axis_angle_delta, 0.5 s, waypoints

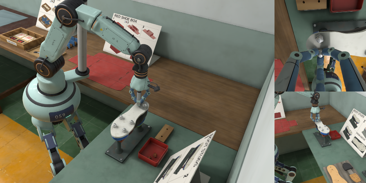R 403 272 173, 0 -1 -100, -17 -99 1, 11, tips 0 -13 147, 12 7 146, -12 7 146. Camera 1125 -284 915, -64 48 -60, 57 82 5

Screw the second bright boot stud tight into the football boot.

position: 0.0 0.0 0.0; rotation: 0.00 0.00 -1.00 28.6; gripper: 0.0; thumb: 0.0 1.1 -0.6; index: -1.2 -0.7 -0.6; middle: 1.2 -0.9 -0.8
